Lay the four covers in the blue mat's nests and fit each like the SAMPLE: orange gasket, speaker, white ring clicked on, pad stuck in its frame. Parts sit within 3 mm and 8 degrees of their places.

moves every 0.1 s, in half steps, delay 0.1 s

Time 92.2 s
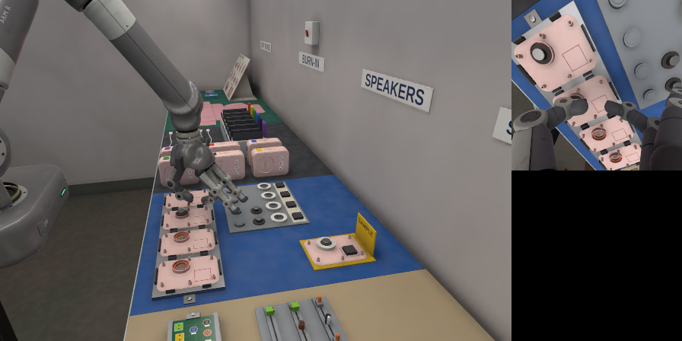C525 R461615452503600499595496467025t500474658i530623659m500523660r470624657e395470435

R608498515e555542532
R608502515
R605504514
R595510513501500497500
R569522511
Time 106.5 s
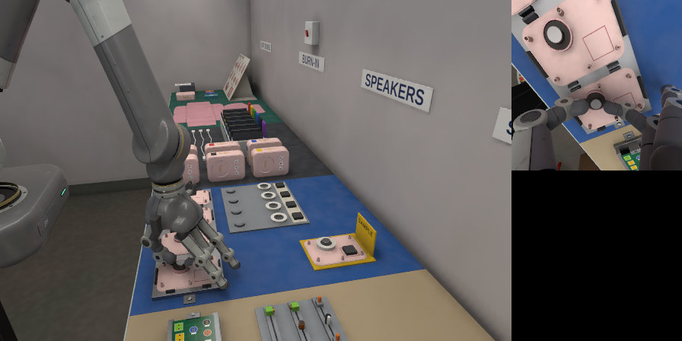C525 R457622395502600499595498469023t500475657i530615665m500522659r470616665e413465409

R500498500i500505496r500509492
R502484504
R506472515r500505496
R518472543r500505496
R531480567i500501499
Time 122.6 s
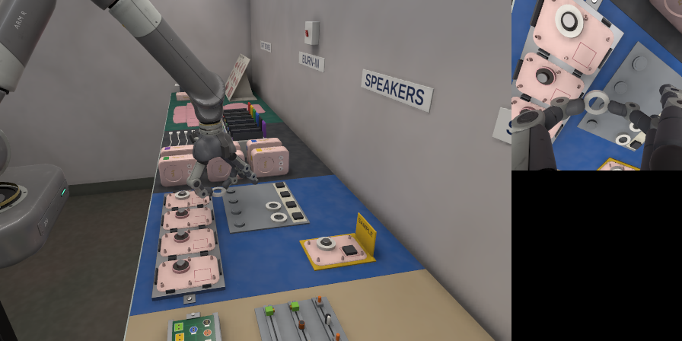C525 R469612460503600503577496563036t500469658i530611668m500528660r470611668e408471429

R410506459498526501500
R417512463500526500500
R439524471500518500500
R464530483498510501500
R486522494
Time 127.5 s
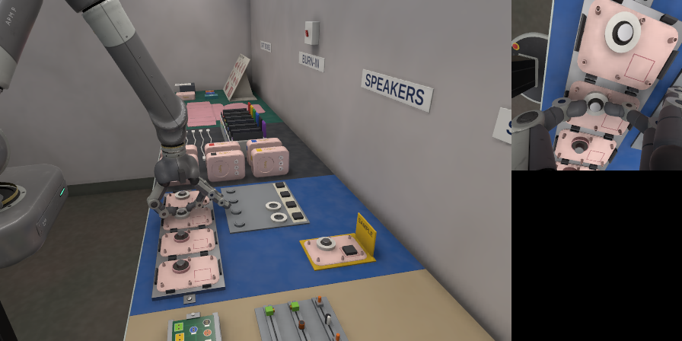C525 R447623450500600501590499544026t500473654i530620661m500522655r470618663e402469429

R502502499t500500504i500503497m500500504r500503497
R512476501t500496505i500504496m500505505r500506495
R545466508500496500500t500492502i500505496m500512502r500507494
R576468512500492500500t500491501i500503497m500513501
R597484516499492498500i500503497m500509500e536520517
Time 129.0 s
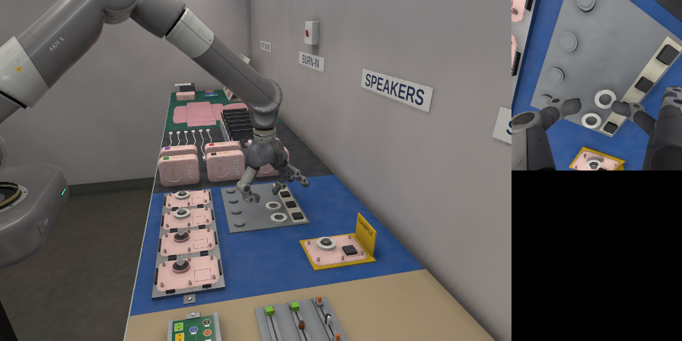C525 R507618461501600501580499561048t500463658i530619662m500534660r470625657e431490434

R508502502i500504496
hold
Ri500503497
R500504500i500504496
R498514501i500503497
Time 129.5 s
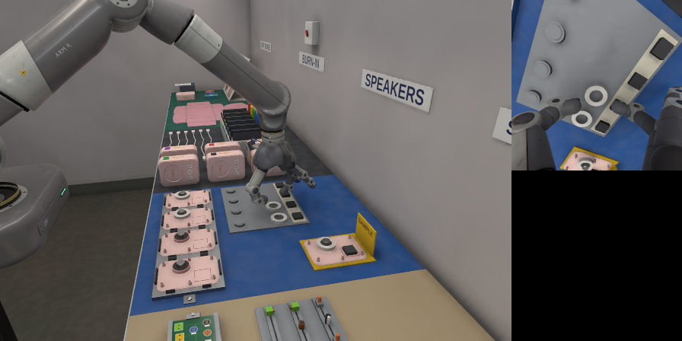C525 R510619461501600501579498561048t500463658i530621660m500534660r470625657e433492434

R498526501i500503497
R497528499e503514510
R499522498i500503497
R500514500
R500510500
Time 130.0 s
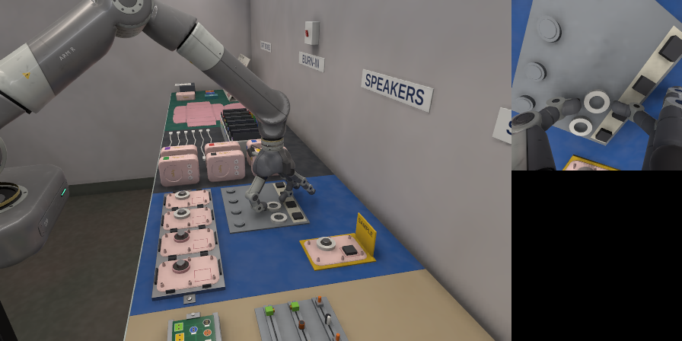C525 R510625461501600501579498561048t500463658i530620661m500534660r470625657e434495436

Ri500503497
hold
Ri500503497
Ri500503497m500501501
Rt500504500i500506494m500497501
Rt500505500m500496501
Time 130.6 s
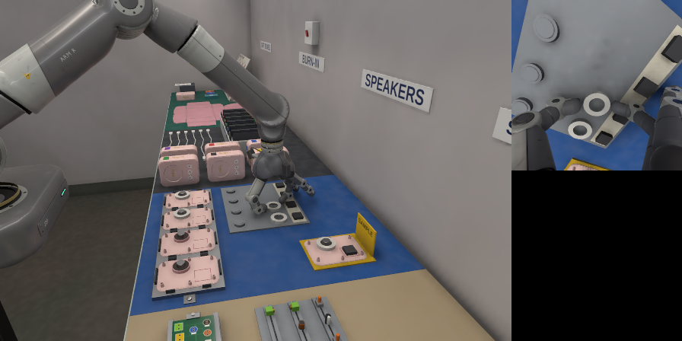C525 R510626461502600502579498561047t500463658i530617663m500534660r470625657e435496436

Rm500495500
Rt500504500m500495500
Rt500506500m500495500
Rt500501500m500499500
Rt500501499i500504496m500497498r500497503
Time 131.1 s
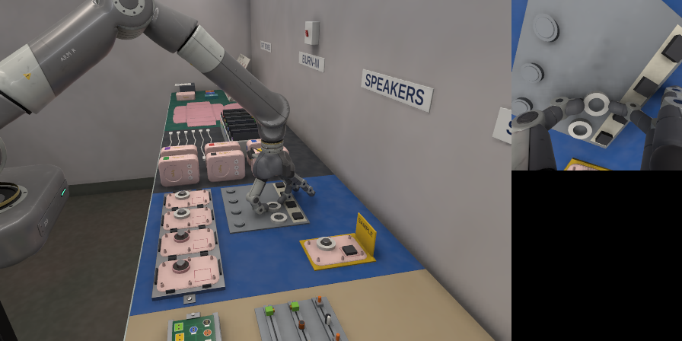C525 R510626461502600501579498561037t500468658i530619662m500529661r470625657e435496436

Ri500502498r500493506
Rt500502499i500501500m500496498
R500494500i500501500
R500486500i500500499m500497500r500495504
R496476497i500499501r500494504
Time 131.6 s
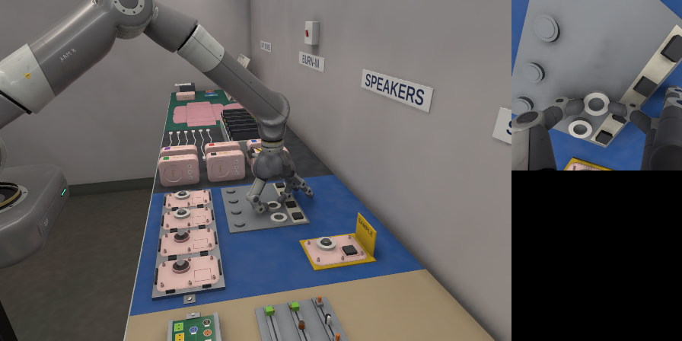C525 R510625461502600501579498561036t500468658i530619662m500528659r470618662e435496436

R489468492
R467462477500504500500
R444466462500506500500t500503499r500497502
R427474453500506500500
R420484447500508500500
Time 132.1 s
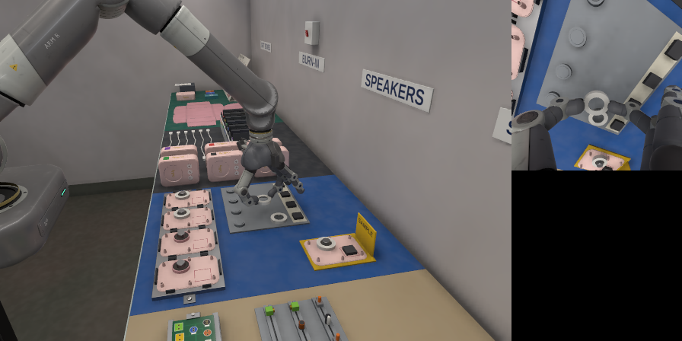C525 R501616455502600502581497559036t500469658i530617664m500528660r470612667e428486432

R417492447500508500500
R417496447498508501500
R417498447498508501500
R419498446498508501500e456462473
R418500444499508503500e456466473
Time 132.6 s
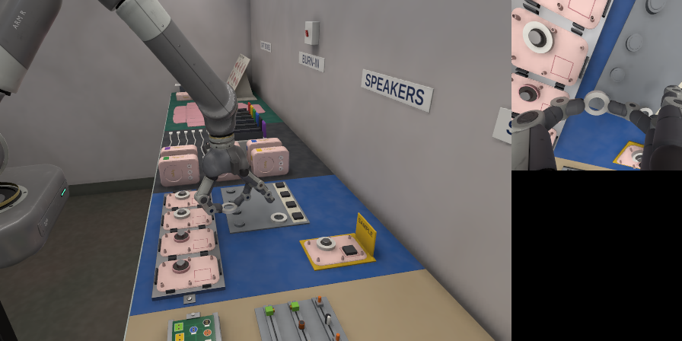C525 R478615440503600502585496553036t500469658i530617664m500528660r470610668e415471423

R417502447499508503500e459468470
R419504446498508501500e463470468
R423506448500508500500e467474468
R438514460500506500500
R458520472498504501500
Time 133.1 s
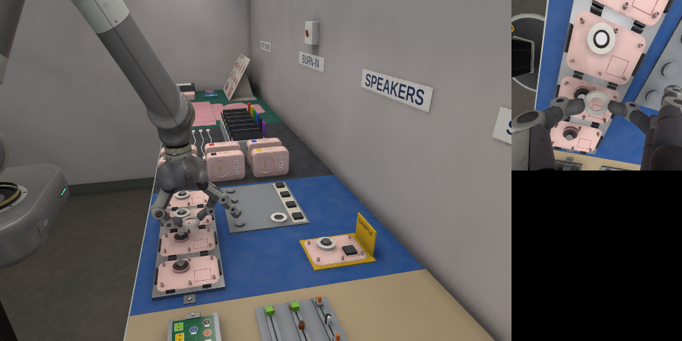C525 R455616426504600502589495546036t500469658i530617664m500528660r470610668e404462414

R481514485
R495504496
hold
hold
hold
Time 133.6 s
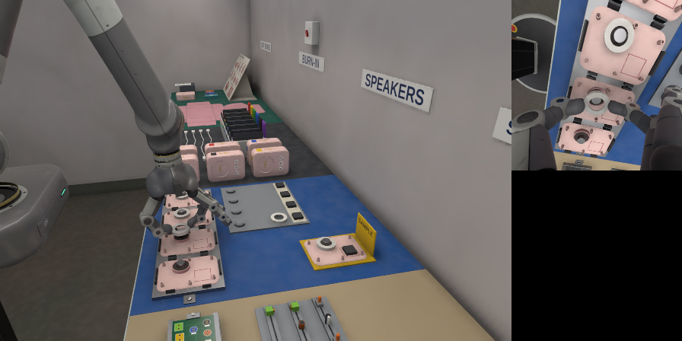C525 R452618423504600501589496545036t500469658i530617664m500528660r470610668e403462413

R500510500
R500520500
R500522500
R500516500
R497512499
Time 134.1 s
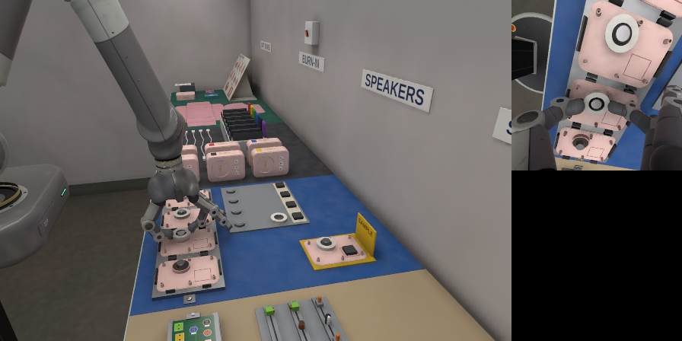C525 R452622423503600501589497545036t500469658i530617664m500528660r470610668e407464415

R500508500
hold
hold
R500502500t500501500m500497499
R500502500501500502500m500499500
R500500500500500504500t500499500m500501500
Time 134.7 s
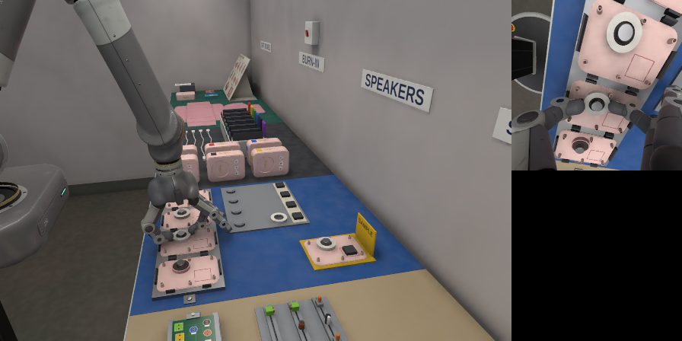C525 R451623423503600501589497545036t500469658i530617664m500529660r470610668e408464415

R500494500497500506500t500497500m500502500
R500488500m500502500
R500486500t500499500i500501499m500502500r500503498
R500490500i500504496r500508494
Ri500506495r500511492
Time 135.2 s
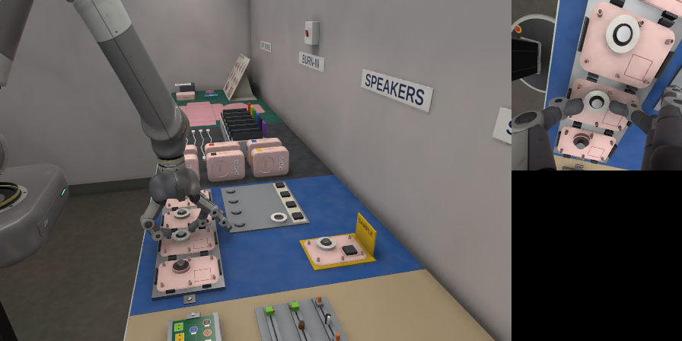C525 R451621423500600500589500545040t500467658i530616664m500531660r470611667e407464416

Ri500508493r500510492
Ri500509492r500507494
Rt500505500i500505495m500495499r500505496
hold
R502502499t500505500m500495500
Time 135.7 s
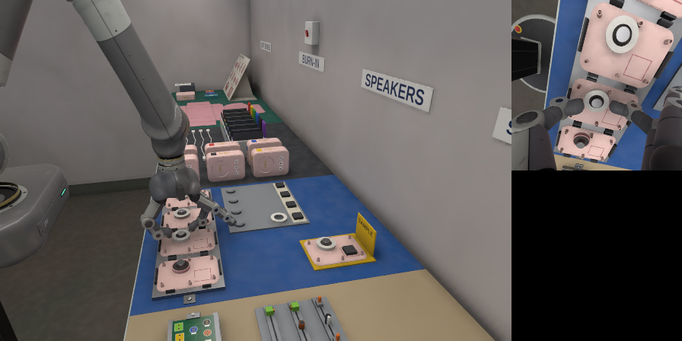C525 R451621423500600500589500545035t500470658i530621661m500528660r470625657e406464415

Rt500504500m500495500
R500504500m500495500
Rt500502500
R500504500t500503500
R500506500t500499500
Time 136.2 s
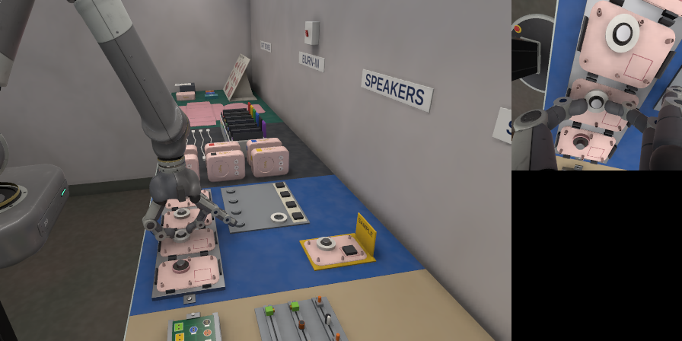C525 R452621423500600500589500545026t500473658i530619662m500522660r470625657e407464416

R500508500t500499500i500504496m500499500r500499501
R498514501t500499500i500503497r500498502
R498520501
R497526499
R497530499i500504496r500499501
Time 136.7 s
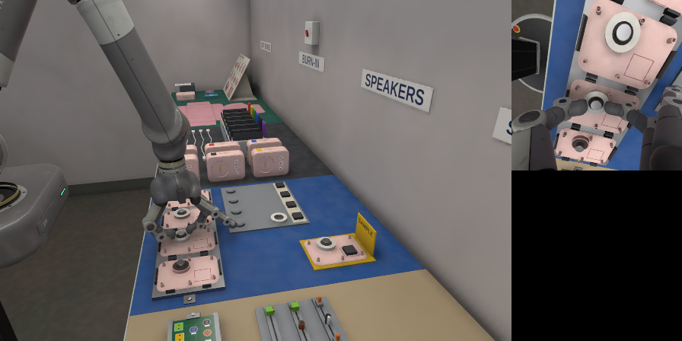C525 R452623423500600500589500545025t500474656i530618663m500522657r470623658e409465416

R497532499
R499534498
R499534498
hold
hold
R500504500t500499505i500503498m500500505
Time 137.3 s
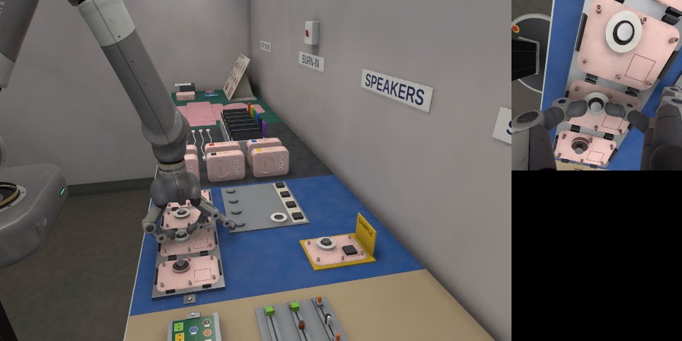C525 R452623423501600500589499545026t500473653i530617664m500523655r470622659e410465417

R505476502498502501500t500496505m500505505r500501499
R528462510500512500500t500491503i500505496m500511503r500502498
R553458519502522499500t500491501i500506495m500512501
R576472528500528500500i500506495r500503497
R588486533500532500500m500504500e524526541
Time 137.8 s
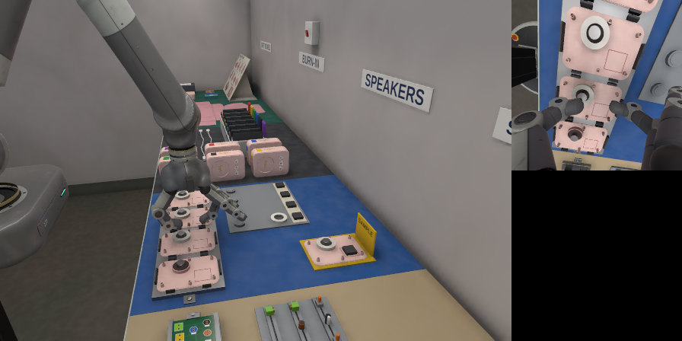C525 R460616426500600500594499534043t500466658i530622660m500532660r470622660e406464416

R590492534499532498500
R590496534501532497500r500504496
R589498532501534497500
R589500532501534497500
R589500535501532497500
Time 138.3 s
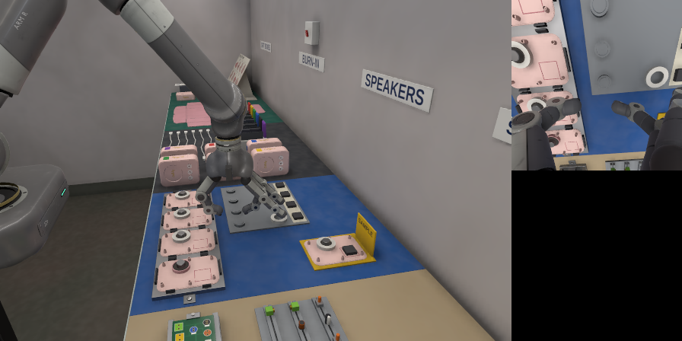C525 R488614436501600500600499499048t500463658i530625657m500534660r470622659e417476429

R590502534501532497500
R592506533501532497500
R587512531501532497500
R562520524501524497500
R539526513501514497500
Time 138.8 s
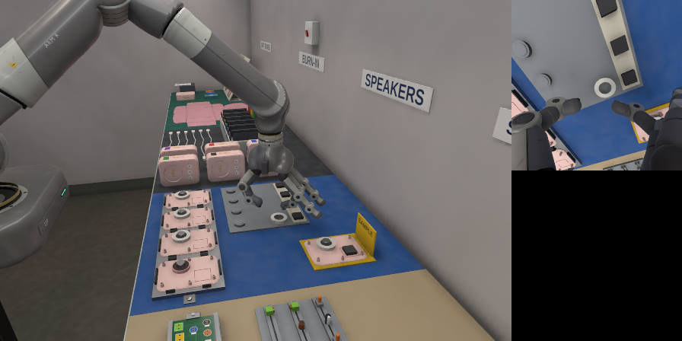C525 R511617445501600499595498470048t500463658i530625657m500534660r470622659e429491438

R518518504501506497500
R505506502
hold
hold
R500514500
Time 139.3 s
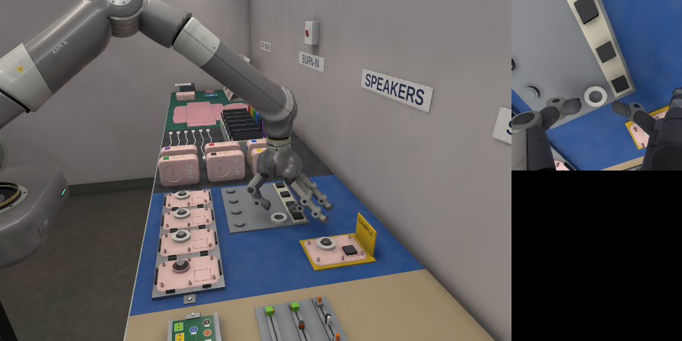C525 R513619445502600499594498467048t500463658i530625657m500534660r470622659e431494439

R498528501e506516511
R497528499
R497522499
R499516498
R500510500
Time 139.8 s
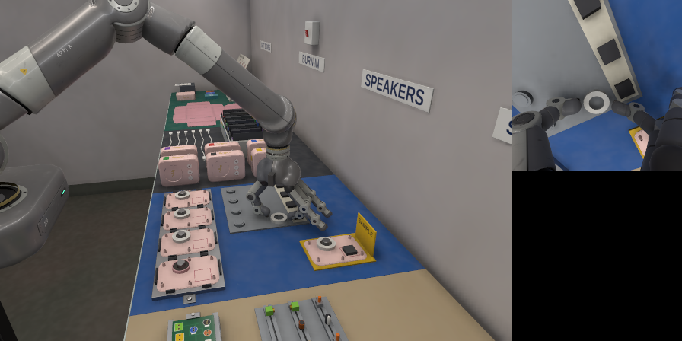C525 R513625446502600499595497467048t500463658i530625657m500534660r470622659e432497440

R500506500
hold
hold
Rt500504500m500496500r500503497
Rt500505500m500495500
Rt500504500m500495500
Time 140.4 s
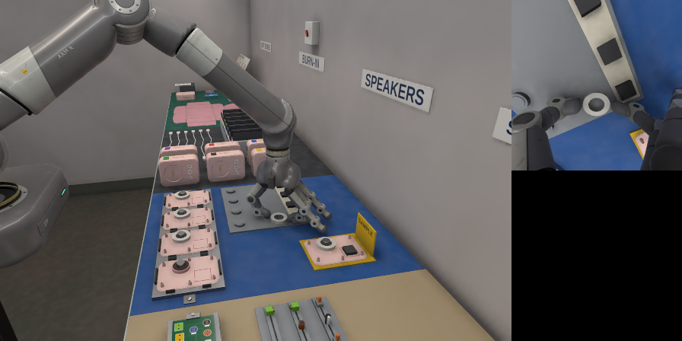C525 R513626445502600499595497467045t500464658i530625657m500533660r470622660e433498440

R500500500t500504500m500495500r500503497
Rt500506500m500495500
Rt500501500m500499500
Rt500502499i500498502m500497498r500502498
Ri500496504r500499500
R500500500t500502499i500494505m500496498r500498501
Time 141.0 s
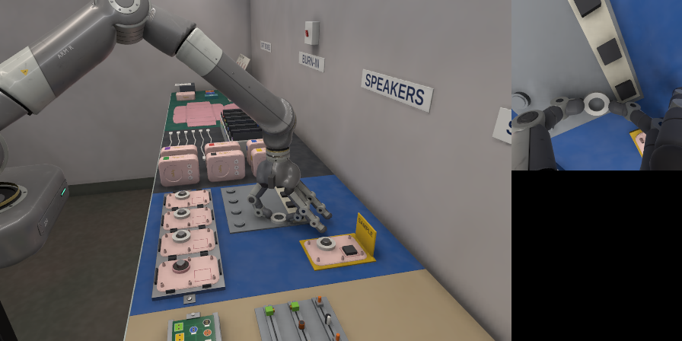C525 R513626446502600499595497467037t500468658i530624658m500529660r470619662e433498440

R500494500i500494505r500499501
R499484498
R496470497i500495504r500502498
R491460491500498500500
R469456471500492500500
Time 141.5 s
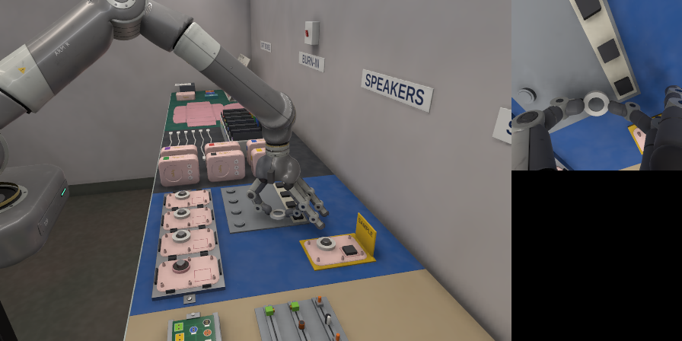C525 R513621445503600499595497468036t500468658i530617664m500528660r470616664e431495440

R443456449500486500500i500498501m500497500r500497502
R427466435500482500500r500495504
R422482430500480500500
R422492430498480501500i500497502
R421496429498480501500r500499500
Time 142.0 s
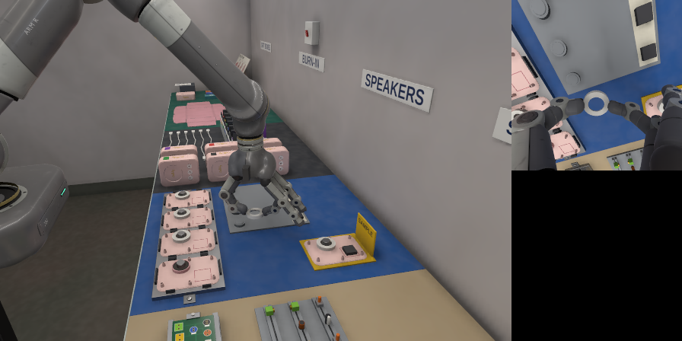C525 R495613430504600500598496483036t500468658i530613666m500528660r470612667e421478430

R419498428499480503500r500501499e467456454
R420498427499480503500e467460454
R421500429498482501500r500499500
R421502429498482501500
R421506429498480501500
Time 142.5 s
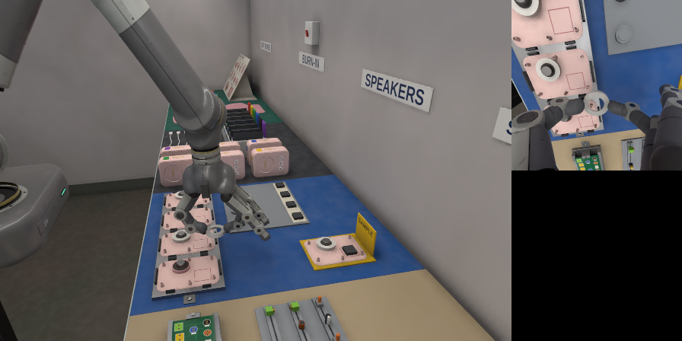C525 R470612408504600500600496504036t500468658i530611668m500528660r470611668e409464412

R423512432499480503500
R441524450499486503500
R465532469498492501500
R485522485
hold
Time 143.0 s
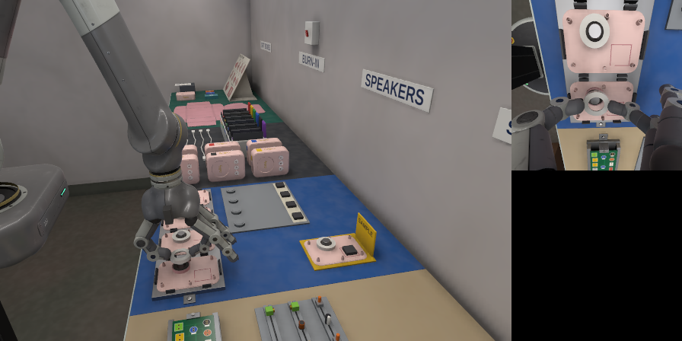C525 R457618396503600500599497515036t500468658i530611668m500528660r470610668e409461404

hold
R500500500
R500502500
R500512500501500502500
R500522500
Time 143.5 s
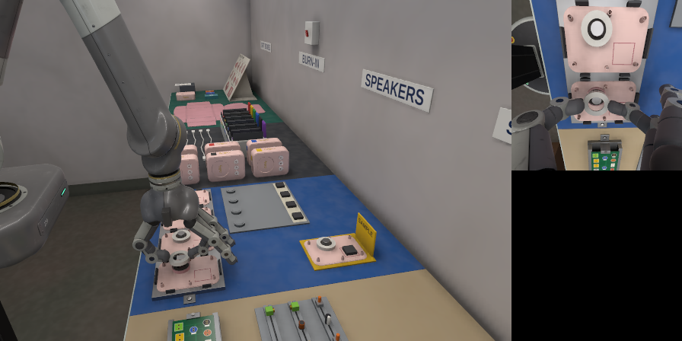C525 R457619396503600500599497515036t500468658i530611668m500528660r470610668e411462404

R502522499
R500516500501500502500
R500510500
R502506499
R500504500
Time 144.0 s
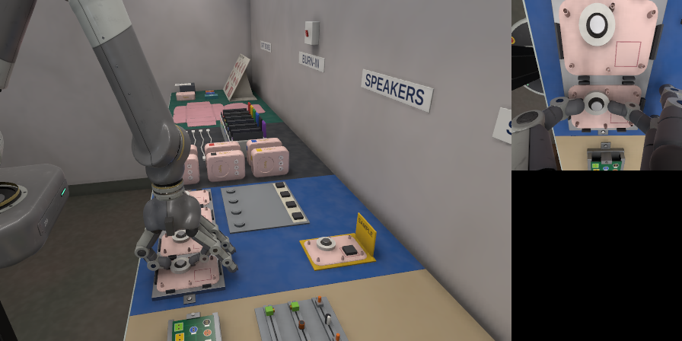C525 R457623396502600501599498515036t500468658i530611668m500528660r470610668e415464405

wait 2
R500504500m500498500
Rt500500501m500499500
R500500500499500503500t500498500m500501500
R500494500497500504500t500497500m500502500
R500488500
R498486501t500499500i500503498m500503500r500503498
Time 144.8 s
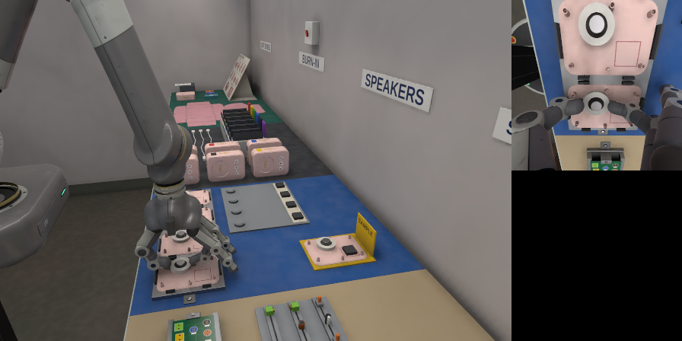C525 R457622396500600500599500515039t500467658i530611668m500529660r470610668e414464406

R499490498i500508494m500502500r500509494
Rt500501500i500511492r500510493
Ri500510492r500509493
Ri500507494r500507495
Rt500505500i500503497m500496500r500505496
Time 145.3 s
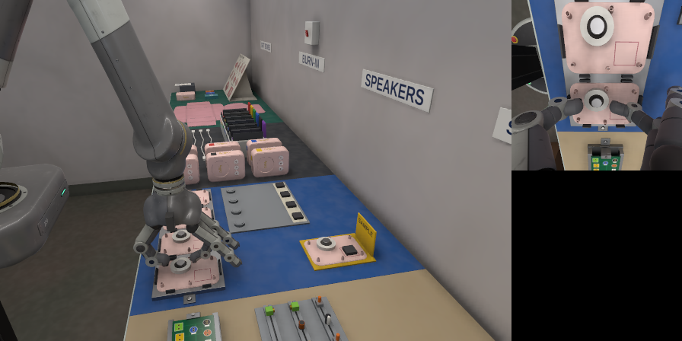C525 R457621396500600500599500515041t500466658i530622660m500531660r470620660e413463406

Rt500506500m500495500
R500502500r500501499
R500504500t500504500m500495500
Rm500495500
R500502500t500502500
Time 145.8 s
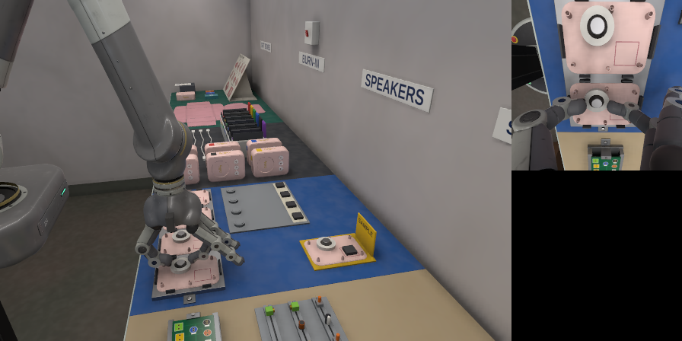C525 R457621396500600499599500515031t500472658i530621661m500526660r470624657e413464406

R500504500t500503500m500497500
R500506500t500499500m500499500
R500508500t500499500i500503497m500499500r500498501
R500514500t500499500i500502498r500497502
R500520500r500497503
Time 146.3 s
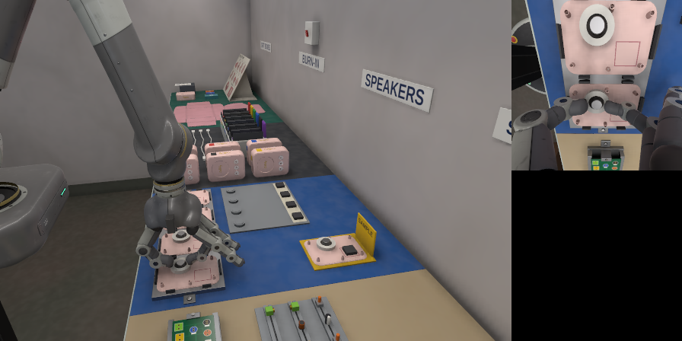C525 R457622396500600500599500515025t500473657i530620661m500522659r470623658e415464406

R498526501
R498532501
R497532499501500502500
R497534499
R500534500
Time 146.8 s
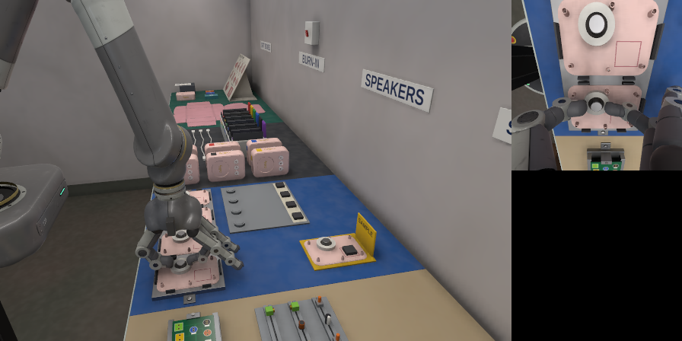C525 R457623396501600500599499515026t500473654i530619662m500523656r470621660e416465405

hold
hold
R503502505m500499505r500501499
R508476516t500498505m500502505r500502498
R526470545499500498500t500496503m500507503r500503497e472494528
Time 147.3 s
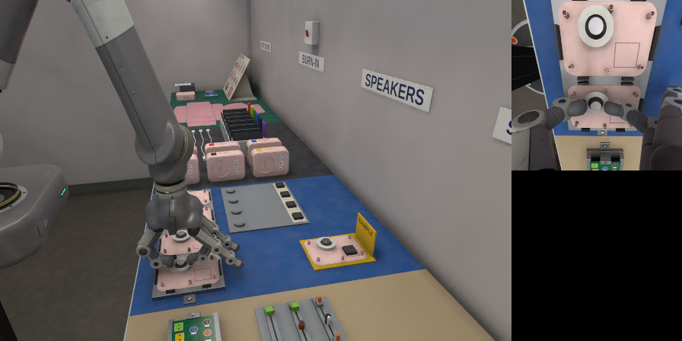C525 R458622397500600500599500515026t500473657i530619662m500522659r470621660e415465406

R542472571t500496501m500508501r500503497e481502544
R550484586501498497500e495512550
R556492593501498497500t500498500m500503500e504518550
R556496593500498496500
R556498593
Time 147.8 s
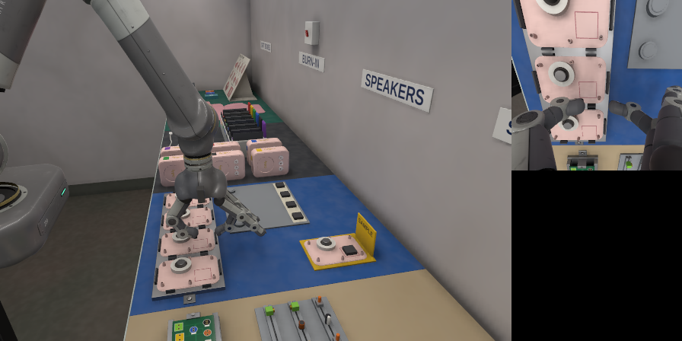C525 R470617418502600500599498516037t500469658i530619662m500530660r470624657e412466417

R554498594503500496500
R556498593503500496500
R556498593502498495500
R555498595
R554500594
